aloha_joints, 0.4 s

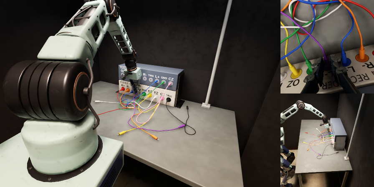R joints -16 56 -10 73 2 34 20, 725 81 66, 33 -7 -94, 19 98 -1, 19. Torso joints 347. Base. Camera -157 -224 444, 88 28 -39, 31 -95 3
[-0.271, 0.971, -0.180, 1.274, 0.028, 0.586, 0.357, 0.14, 0.347, 0.000, 0.000, 0.000]

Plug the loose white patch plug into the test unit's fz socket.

[-0.273, 0.956, -0.181, 1.285, 0.028, 0.590, 0.356, 0.19, 0.347, 0.000, 0.000, 0.000]
